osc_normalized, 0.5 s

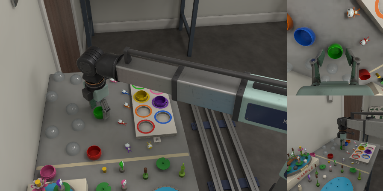R 288 -722 26, 0 0 -100, 2 100 0, 62. Base. Camera 720 -101 861, -51 -48 -72, -68 73 0

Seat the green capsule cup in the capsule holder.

[0.000, 0.000, 0.000, 0.000, 0.000, 0.000, 0.17, 0.000, 0.000, 0.000]
